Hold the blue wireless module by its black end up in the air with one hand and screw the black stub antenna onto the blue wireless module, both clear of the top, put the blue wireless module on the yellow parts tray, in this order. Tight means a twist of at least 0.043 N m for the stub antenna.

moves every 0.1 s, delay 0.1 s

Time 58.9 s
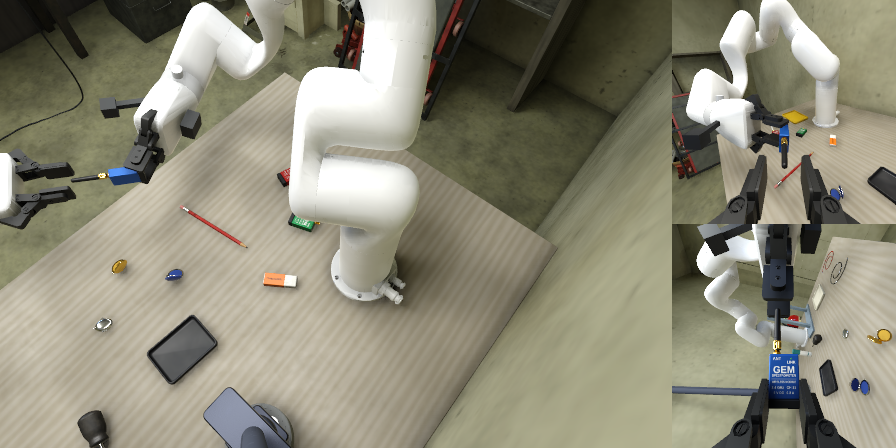C562 R421642352476505403481598510029e513573382 L395637341595515529527512405034e371571240

R525507515510505504500 L486497496
R539510523516508506500 L493500498
R549513526519508507500e523468458
R553514527520508507500e517469454
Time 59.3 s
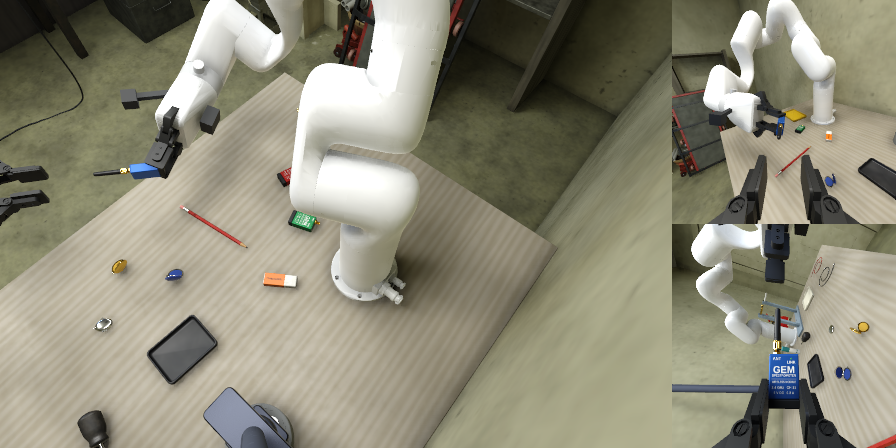C562 R433646358468519407476593527029e521562370 L388636339595515529527511404034e369572239

R555513525520506507500 L500500500
R555512523520505506500
R557512521519504505500
R557512519519503505500
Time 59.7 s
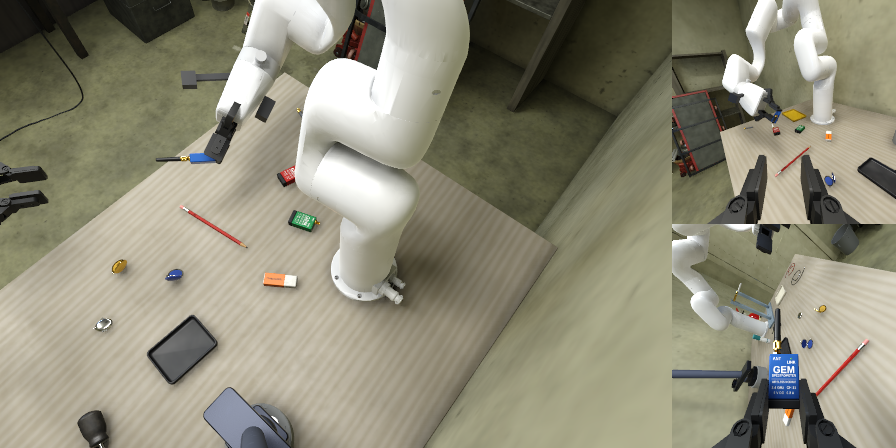C562 R451650367458537417472582551029e522554355 L387636339595514528527511404034e369572239

R558512517519502504500
R559512515519501504500
R560512513519500503500
R559512510519499503500
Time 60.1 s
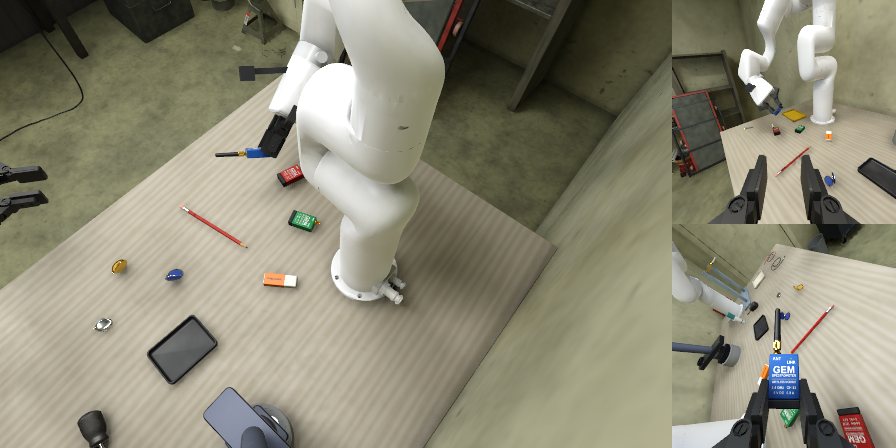C562 R474655374452554431470564571029e514549339 L387636339595514528527511404034e369572240

R560512508519498502500
R561512505520498502500
R560512502520498501500e485501487
R560513500520497500500e486501490
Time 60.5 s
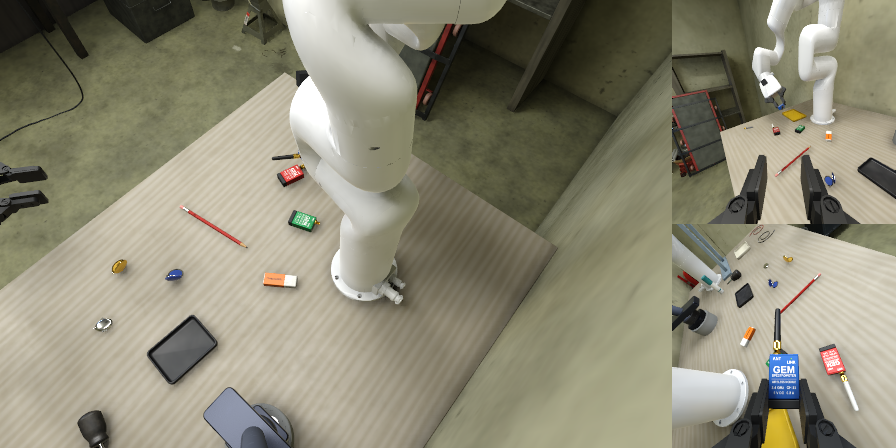C562 R498660377450568446466542584029e508548332 L387636339595514529527511404034e369572239

R558515498519496499500e492501495
R554519496519495499500
R545525495519495499500
R533533496517495498500
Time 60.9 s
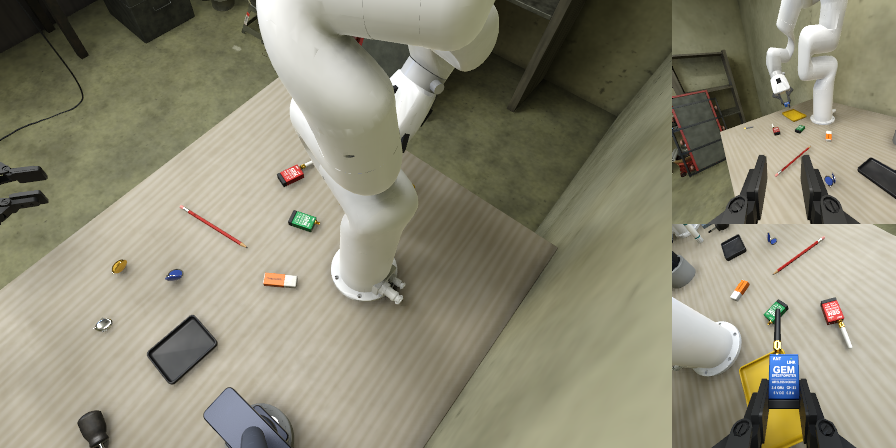C562 R523667376452581466461515591029e506549329 L387636339595514529527511404034e369572239

R520533498513495498500
R510526499509497498500
R504516500506498498500
R501509501
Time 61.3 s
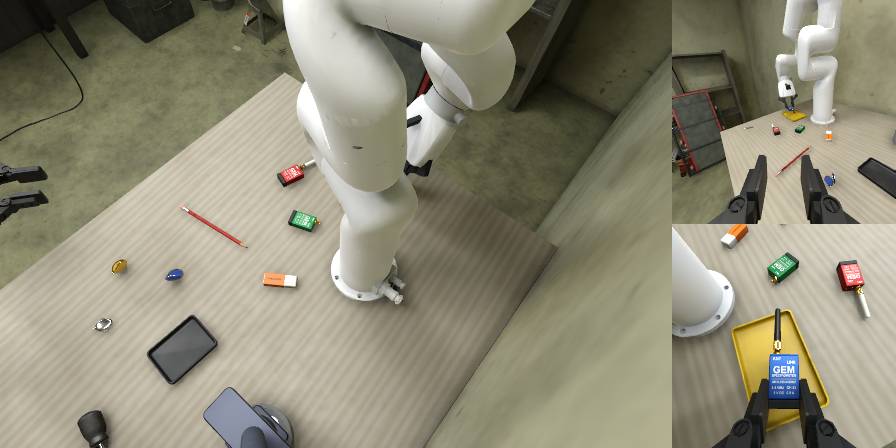C562 R531678375455586477456501590029e511548332 L387636339595514529527511404034e369572239

R500504501501500500500
hold
hold
hold
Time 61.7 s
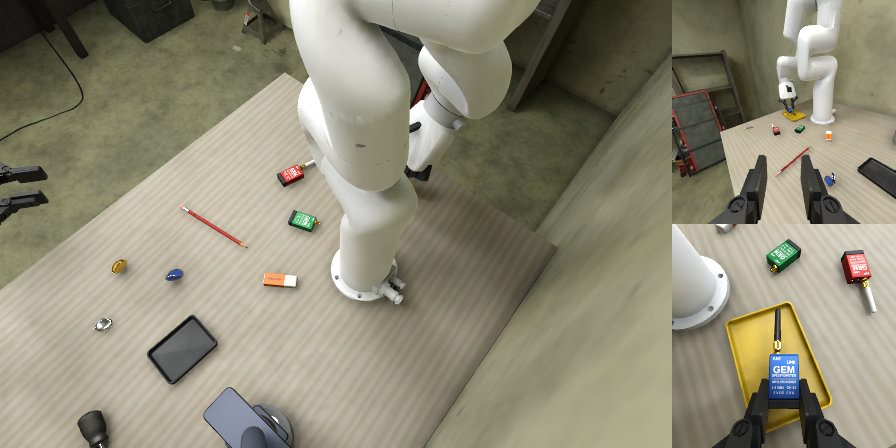C562 R531679375455587478456500590029e512548332 L387636339595514529527511404034e369572239

R499501500
R497503501
R496504501
R498505501
R500506501
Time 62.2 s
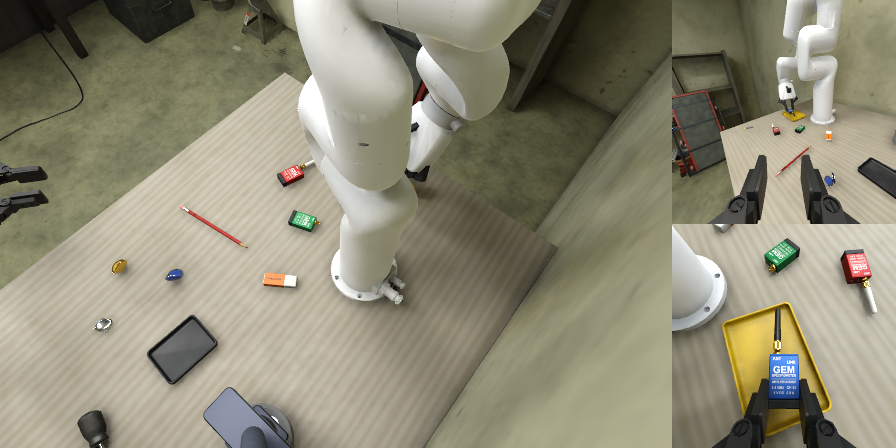C562 R530680375455587478456500590029e512548332 L387636339595514528527511404034e369572239

R500506500
R500505500
R500505500
R499505500
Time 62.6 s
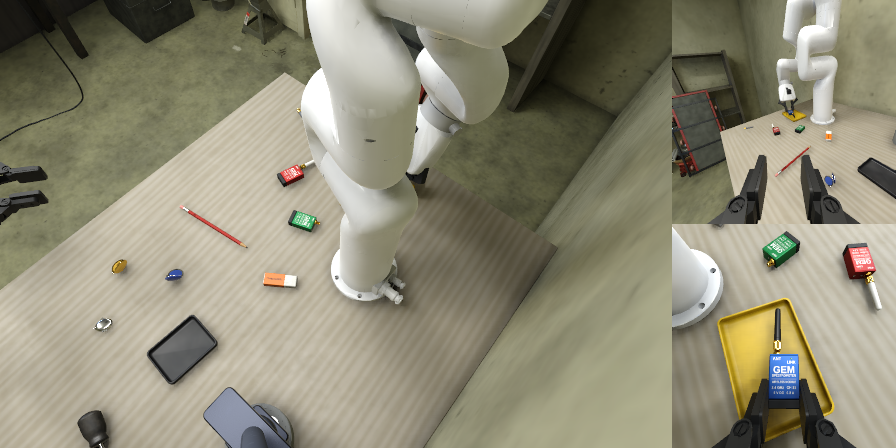C562 R530683375455587478456500590029e515548334 L387636339595514529527511404034e369572239

R500503500
R500502500
R500500500
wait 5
R500500500500500500512
hold
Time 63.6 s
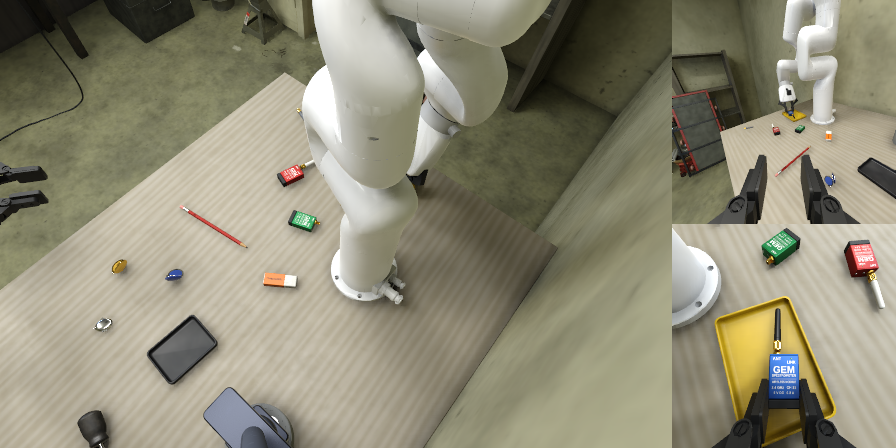C562 R530684375455587478456500590029e516548335 L387636339595514529527511404034e369572239

hold
hold
hold
hold
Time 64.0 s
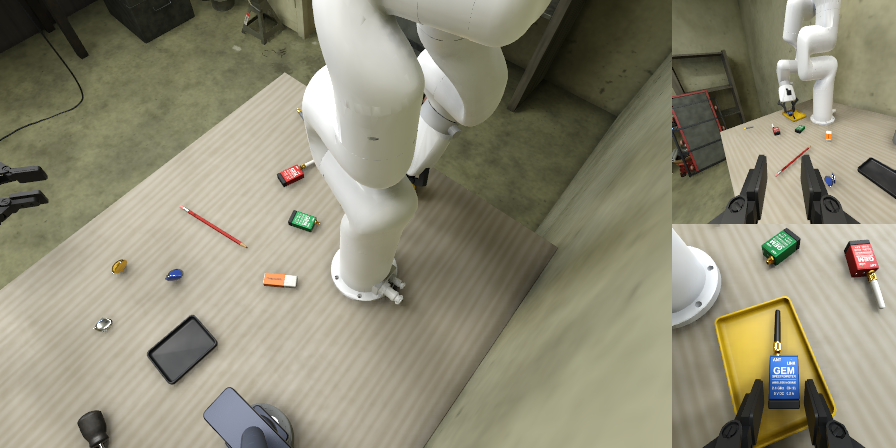C562 R530684375455587478456500590041e516548335 L387636339595514529527511404034e369572239

R501489501
R503477504
R506462510
R508454512
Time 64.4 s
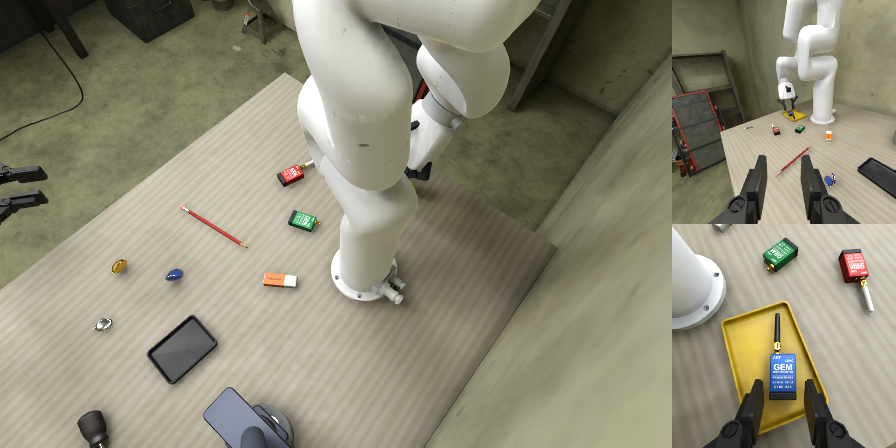C562 R531676377456587479456500590041e509548330 L387636339595514528527511404034e369572239

R510450516
R511452517
R509462514e493501498
R507473510
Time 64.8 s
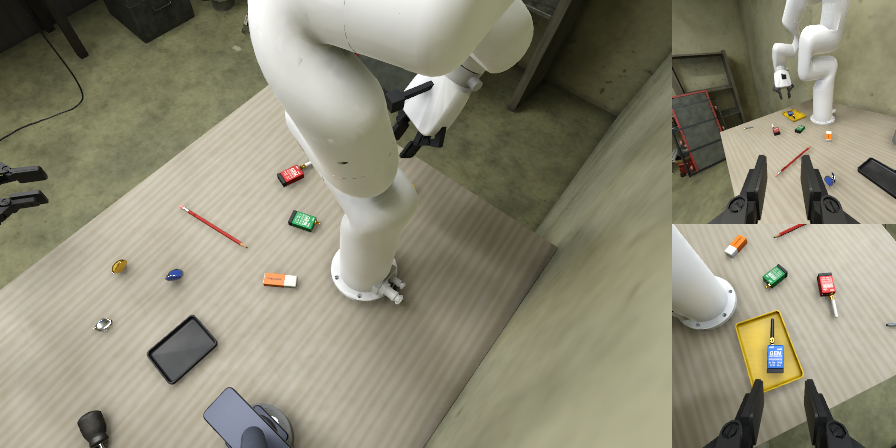C562 R535658383456587479456500590041e503549326 L387636339595514528527511404034e369572239

R503487505
hold
hold
hold
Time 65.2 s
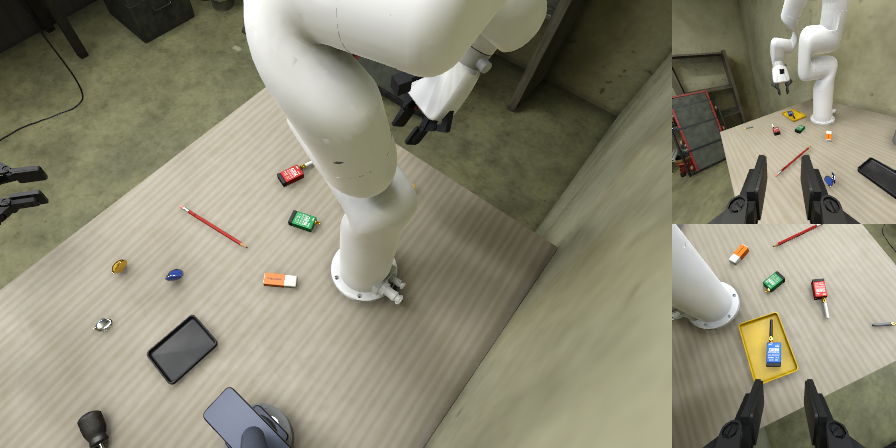C562 R536655384456587478456500590041e503549326 L387636339595514529527511404034e369572239

hold
hold
hold
hold
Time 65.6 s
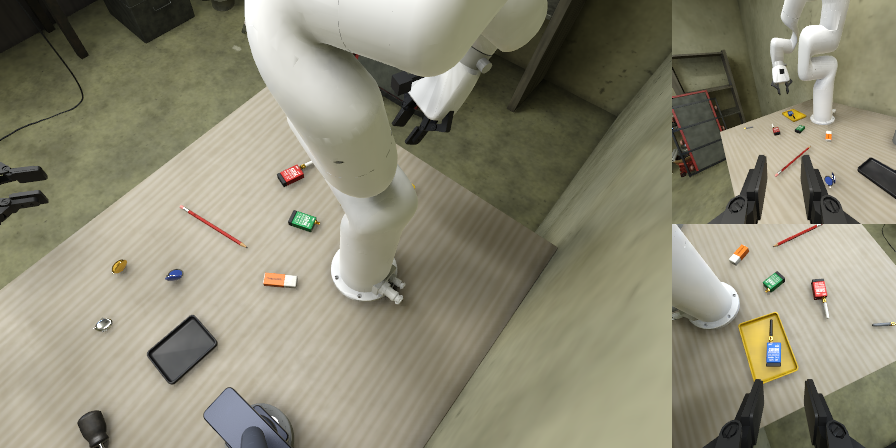C562 R536655384455587478456500590041e503549326 L387636339595514529527511404034e369572239

hold
hold
hold
hold
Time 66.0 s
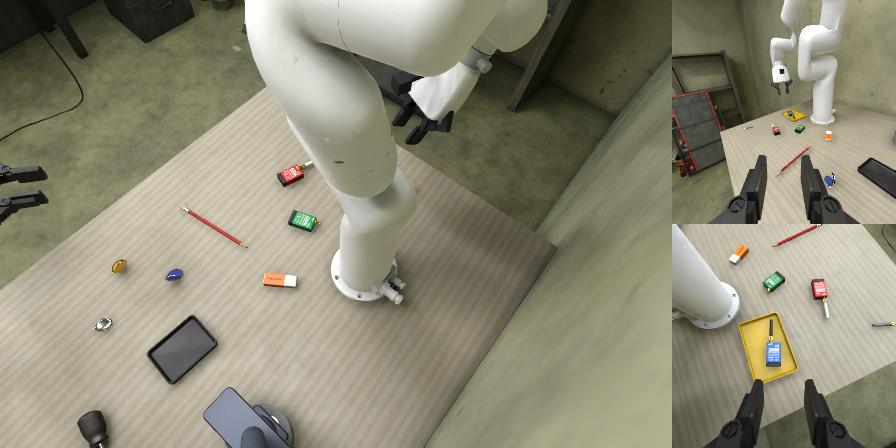C562 R536655384455587478456500590041e503549326 L387636339595514528527511404034e369572239

done
